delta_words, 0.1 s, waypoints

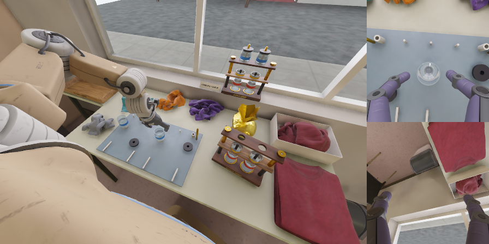R 603 255 20, 32 91 26, -63 0 77, 126, tips 0 -74 146, 0 74 147. L -125 520 428, 9 94 33, 96 0 -27, 65, tips 0 41 146, 0 -40 146. Base. Head 36 48. Camera 626, 0 74 67, 100 0 0

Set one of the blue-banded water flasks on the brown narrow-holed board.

R right 0 tipaway 0t500500500i500500500 L down 30 tipaway 0 open 1t500500500i500499500 B500501500 E497500
